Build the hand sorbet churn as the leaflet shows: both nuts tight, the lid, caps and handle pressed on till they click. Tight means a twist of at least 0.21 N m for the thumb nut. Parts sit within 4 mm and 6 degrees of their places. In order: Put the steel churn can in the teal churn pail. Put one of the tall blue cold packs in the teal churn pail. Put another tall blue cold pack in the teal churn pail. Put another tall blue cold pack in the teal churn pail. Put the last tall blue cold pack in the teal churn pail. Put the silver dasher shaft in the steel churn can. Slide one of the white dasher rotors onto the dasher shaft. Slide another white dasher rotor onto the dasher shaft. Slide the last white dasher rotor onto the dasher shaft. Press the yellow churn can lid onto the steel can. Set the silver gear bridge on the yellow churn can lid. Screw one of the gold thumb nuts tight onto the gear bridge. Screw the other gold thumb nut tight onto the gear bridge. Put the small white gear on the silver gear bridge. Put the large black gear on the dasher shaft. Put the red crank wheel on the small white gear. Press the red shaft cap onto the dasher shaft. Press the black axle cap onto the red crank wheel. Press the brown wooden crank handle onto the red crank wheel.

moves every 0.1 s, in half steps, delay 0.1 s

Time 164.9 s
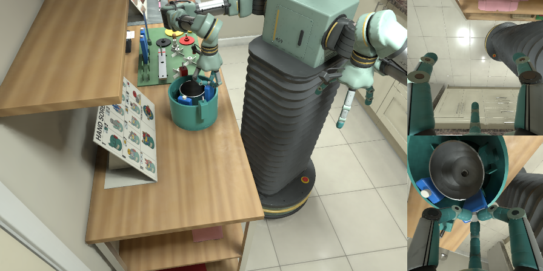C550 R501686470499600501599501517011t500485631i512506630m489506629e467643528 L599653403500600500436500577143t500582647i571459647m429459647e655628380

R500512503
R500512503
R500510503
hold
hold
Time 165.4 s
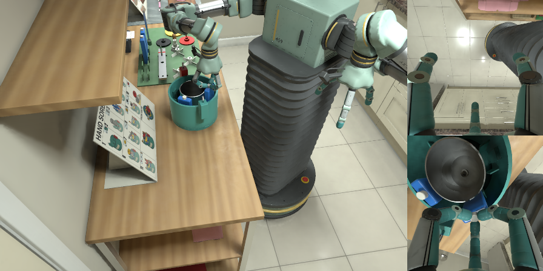C550 R501688470499600501599501517011t500485631i512506630m489506629e467645528 L599653403500600500436500577143t500582647i571459647m429459647e655628380

hold
R502508504
R502520504501502498500
R502526504
R500522503
R499516502
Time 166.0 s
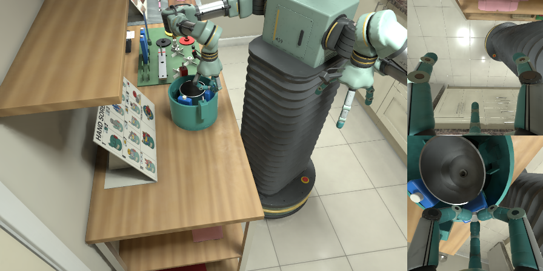C550 R502692470500600502599500516011t500485631i512506630m489506629e467647528 L599653403500600500436500577143t500582647i571459647m429459647e655628380

R500512503
R500508503
hold
hold
Rt500514490i488490490m513490487
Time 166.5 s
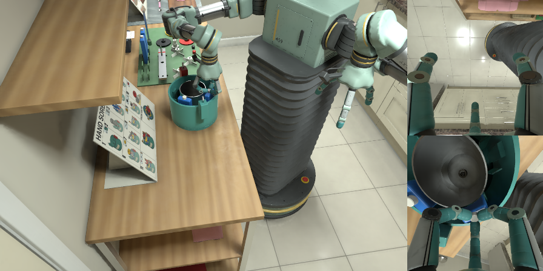C550 R502694469500600502599500516011t500485631i512506630m489506629e467649528 L599653403500600500436500577143t500582647i571459647m429459647e655628380

R500498503t500505497i495496497m505496496
Rt500499500i501500500m499500500
Rt500498500i502501500m498501500
Rt500497500i503502500m497502500
R502496504i502501500m498501500
R502484504e501500496
R499468504497500500500t500496500i503502500m497502500
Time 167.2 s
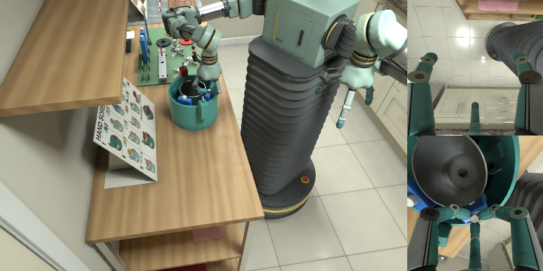C550 R502694470500600502599500516017t500482631i515507630m486508630e467649528 L599653403500600500436500577143t500582647i571459647m429459647e655628380

R486454512496498499500t500496501i504503501m495503502
R468448524498494499500i504503502
R444450541498488499500t500498501m496502502
R426454553500484500500t500499501
R408464565500480500500i501501501m498501501
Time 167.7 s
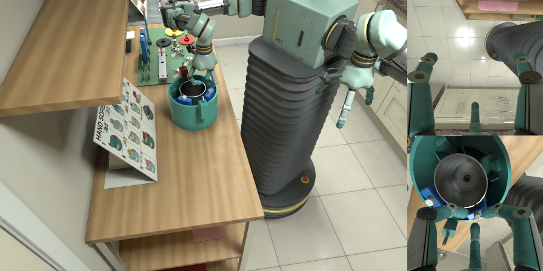C550 R494684475500600500598500521028t500477632i519511632m481511632e465642537 L599653403500600500436500577143t500582647i571459647m429459647e655629380

R399472574500480500500
R393482579501478498500
R391488582500478500500
R389494581500476500500
R392498581500476500500
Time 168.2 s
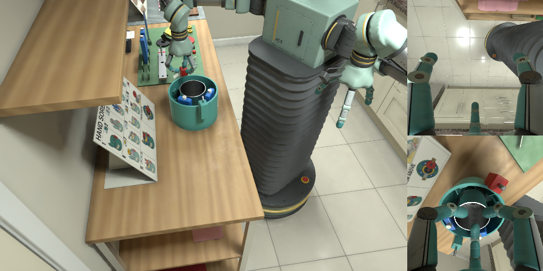C550 R473681489501600500594499535029t500477633i520511633m480511632e464636555 L599652404500600500436500577143t500582647i571459647m429459647e655629380

R392502581500476500500
R392506581500478503500
R392508581500478503500
R392508581500478503500
R394510582499476502500
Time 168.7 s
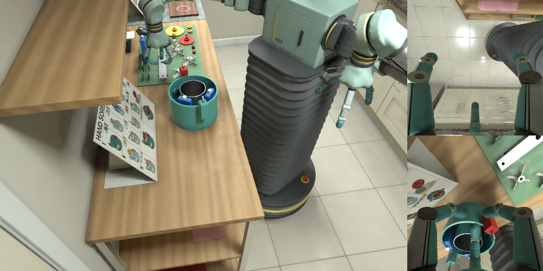C550 R446682507501600501585499552029t500477633i520511633m480511632e467633573 L599652404500600500436500577143t500582647i571459647m429459647e655629380

R394510582499476502500
R396512579499478502500
R400512576500478503500
R411510567500480503500
R425508558500484503500
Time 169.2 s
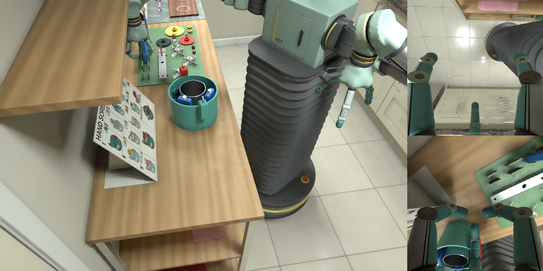C550 R423685524501600500575499566029t500477633i520511633m480511632e469633577 L599652404500600500436500577143t500582647i571459647m429459647e655629380

R443504543500488503500
R461504531502490501500
R479500519
hold
R500496503499500502500
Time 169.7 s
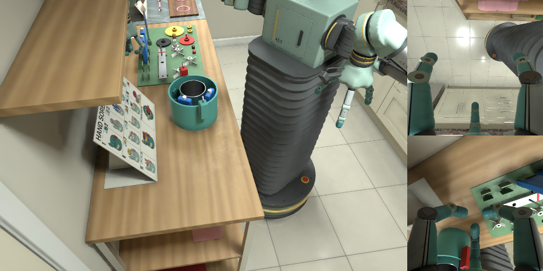C550 R414686530500600501571499571029t500477633i520511633m480511632e468632575 L599652404500600500436500577143t500582647i571459647m429459647e655629380

hold
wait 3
R503498500
R504498498
hold
hold
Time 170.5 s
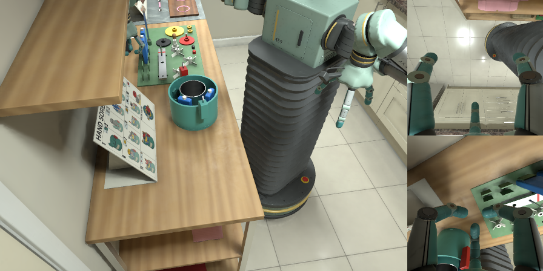C550 R414686530500600500571500571029t500477633i520511633m480511632e468632576 L599652404500600500436500577143t500582647i571459647m429459647e655629380

hold
B500499499
B498495489
B495487472
B492478454
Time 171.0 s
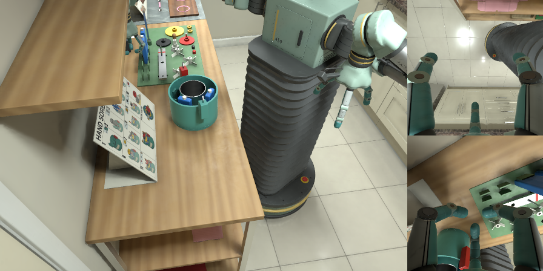C550 R414686533500600501572500569029t500477633i520511633m480511632e468632577 L597653404500600501438499578143t500582647i571459647m429459647e653629380

B490474445
B490474445
B492479457
B496488476
hold
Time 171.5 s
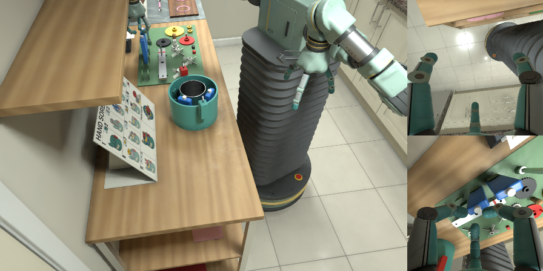C550 R416687581500600499583500556029t500477633i520511633m480511632e478632613 L573651422501600499452501588143t500582647i571459647m429459647e625629385

hold
hold
hold
hold
hold
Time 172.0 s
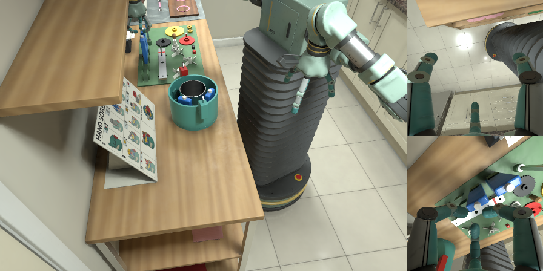C550 R417686577500600500583500556029t500477633i520511633m480511632e478632612 L574653418500600501452500588143t500582647i571459647m429459647e624629385

hold
hold
hold
hold
hold
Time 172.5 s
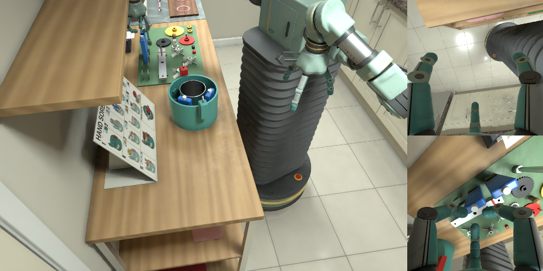C550 R417686578500600500583500556029t500477633i520511633m480511632e478632612 L574652419500600500452500588143t500582647i571459647m429459647e624629385

R503510502
R503522502
R503530502
R503528500
R503524500
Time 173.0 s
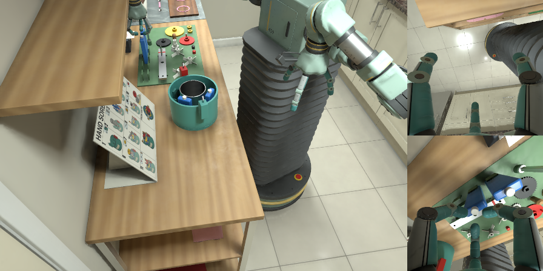C550 R417691578500600500583500556029t500477633i520511633m480511632e478635613 L574652419500600500452500588143t500582647i571459647m429459647e624629385

R503518500
R502510501
R502504501
hold
hold
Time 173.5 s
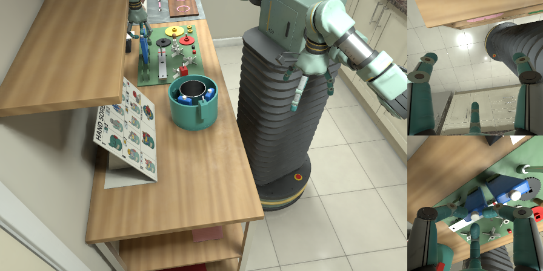C550 R417694578500600500583500556029t500477633i520511633m480511632e478636613 L574652419500600500452500588143t500582647i571459647m429459647e624629385

hold
R503498500
R503500500
R504502501
R504504501
R503504502
R502504501
R502504501
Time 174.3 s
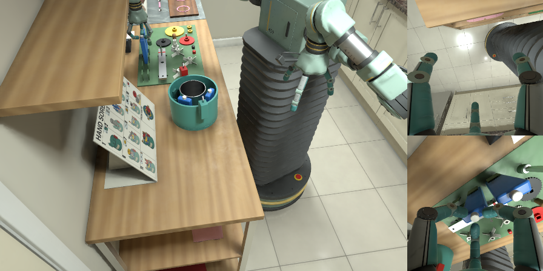C550 R417695578500600500583500556029t500477633i520511633m480511632e478637613 L574652419500600500452500588143t500582647i571459647m429459647e624629385

R503506500
hold
R503496500i501501501
hold
Ri502501502
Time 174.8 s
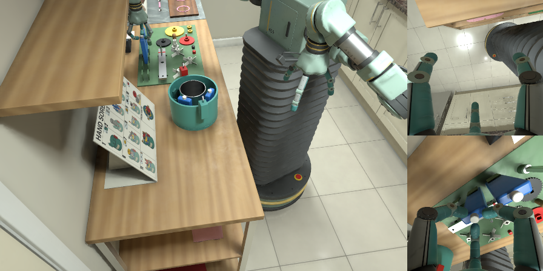C550 R417695578500600500583500556029t500477633i519511632m480511632e478637613 L574652419500600500452500588143t500582647i571459647m429459647e624629385

R502498501
Ri501500501
hold
Rt500501500i499499500m501499500
Rt500503498i496498498m504498498
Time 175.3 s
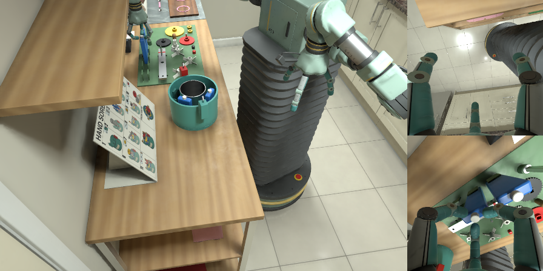C550 R417695578500600500583500556030t500477633i520511632m480511632e478637613 L574652419500600500452500588143t500582647i571459647m429459647e624629385

R502496501t500508496i490494494m510495494
Rt500514492i483490488m517490488
Rt500518488i478487481m522487481
Rt500515491i482489485m519489485
Rt500516490i481489484
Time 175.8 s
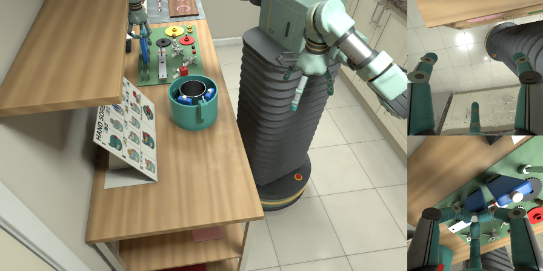C550 R417695578500600500583500556012t500485629i511506628m488507628e478637613 L574652419500600500452500588143t500582647i571459647m429459647e624629385

Rm520489483
Rt500516488i480489482m520488482
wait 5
R503484502
R503468502
R502444501
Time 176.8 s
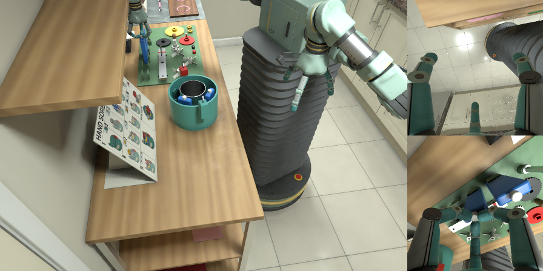C550 R417694578500600500583500556011t500486631i511507629m489507629e478636613 L574652419500600500452500588143t500582647i571459647m429459647e624629385

R504430498
R513428485499502502500
R525436468498504506500
R538446446499508509500
R551454428499512512500
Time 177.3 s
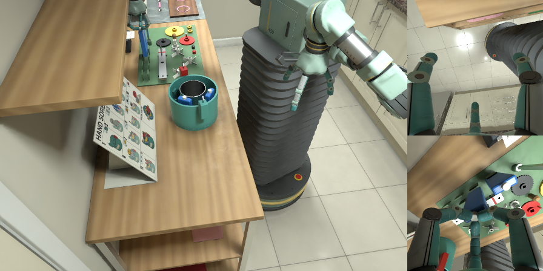C550 R419681575498600499584502555011t500486631i511506629m489507630e479630614 L574652419500600500452500588143t500582647i571459647m429459647e624629385

R563458407496514512500
R570462393496516512500
R572462384496518512500
R570462383497518508500
R567460383497518505500
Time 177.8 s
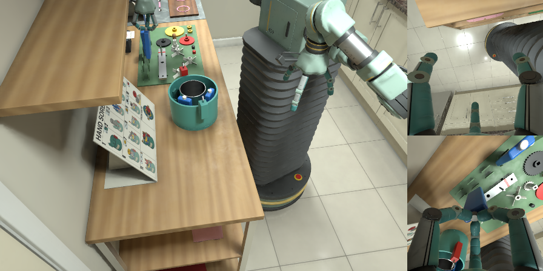C550 R432673554488599498589511545011t500486631i511506629m489507630e478628611 L574652419500600500452500588143t500582647i571459647m429459647e624629385

R565460382496518502500
R564460381497518500500
R562458380497518498500
R559458380498518496500
R559458380496518495500
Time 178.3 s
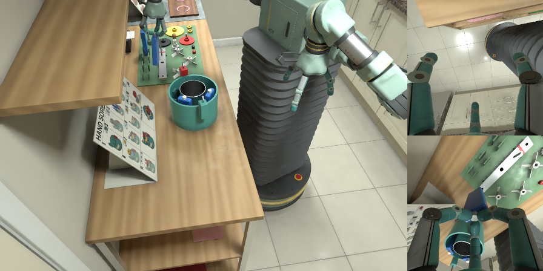C550 R446665528487599498594513532011t500486631i511506629m489507630e472623592 L574652419500600500452500588143t500582647i571459647m429459647e624629385

R558460379497518493500
R558462379499518492500
R558468379499520492500
R557474384500518493500
R551486396500516493500e504502386
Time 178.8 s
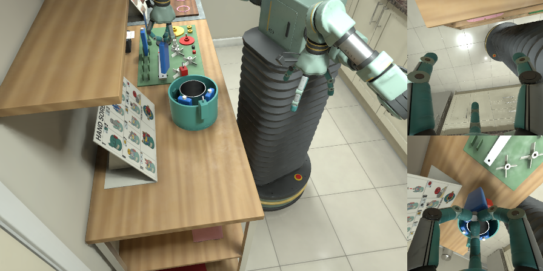C550 R459657501492600499598508518011t500486631i511506629m489507629e471618567 L574653419500600500452500588143t500582647i571459647m429459647e624629385

R544496413501514491500e507508403
R534508438500512493500e506514429
R524512458501508496500
R513508478500504497500
R507502493
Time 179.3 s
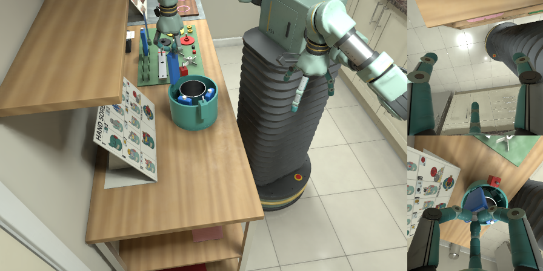C550 R467658485497600501600503509011t500486631i511506629m489507630e472619552 L574653418500600500452500588143t500582647i571459647m429459647e624629385

hold
hold
hold
hold
hold
R499498504
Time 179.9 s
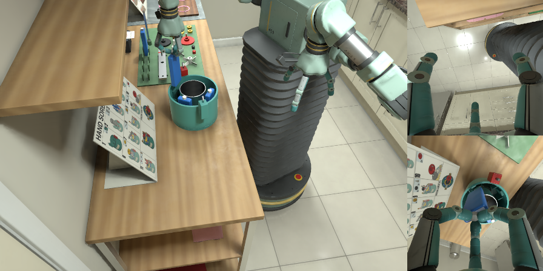C550 R468659484498600501600502509011t500486631i511506629m489507629e472619552 L574653419500600500452500588143t500582647i571459647m429459647e624629385

R500498507
Rm520489480
R501496506
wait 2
R503508502497504500500
R503522502497506500500
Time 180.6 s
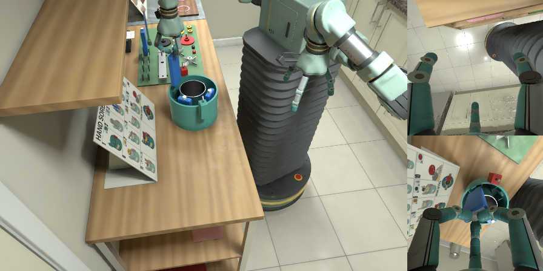C550 R467659485498600501600502509011t500486631i511506629m489507629e472620552 L574653419500600500452500588143t500582647i571459647m429459647e624629385

R505538503
R502544504
R502544504
R502538504
R503532502
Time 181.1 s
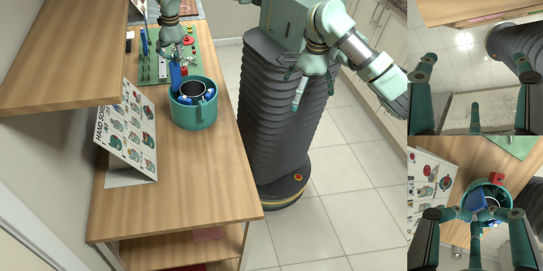C550 R468667485498600500600502506011t500486631i511506629m489507629e470627553 L574653419500600500452500588143t500582647i571459647m429459647e624629385

R503528502
R502528504
R500528503
R500528503
R500530503
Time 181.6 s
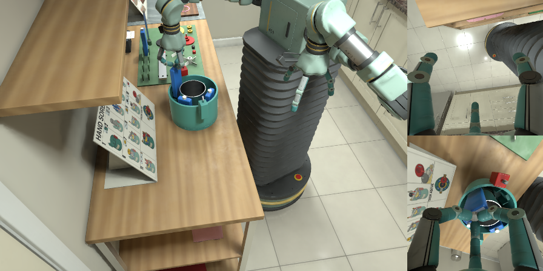C550 R468674484498600500600502506011t500486631i511506629m489507629e470631554 L574653419500600500452500588143t500582647i571459647m429459647e624629385

R502540504
R502548504
R502554504
R500552503
R500550503
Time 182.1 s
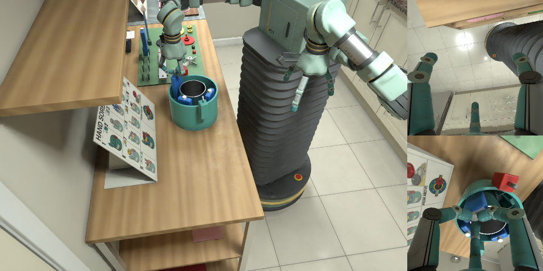C550 R468685484498600500600502506011t500486631i511506629m489507629e469639554 L574653419500600500452500588143t500582647i571459647m429459647e624629385

R502546504e502546497
R502536504e502538497
R502526504e502528497
R500512503e501512498
Re501506498
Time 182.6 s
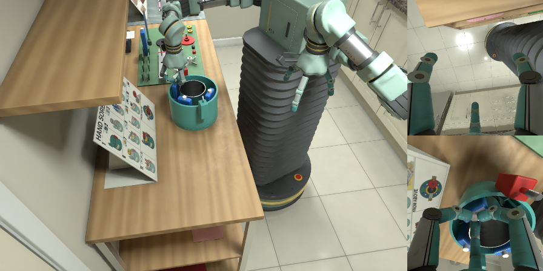C550 R468694484498600499600502506011t500486631i511506629m489507629e470646555 L574653419500600500452500588143t500582647i571459647m429459647e624629385

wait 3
Rt500512491i484492487m516491486
R502498504t500504497i494497496m506497496
Rt500499500i501500500m499500500
Rt500498500i502501500m498501500
R500498503t500496500i503502500m497502500
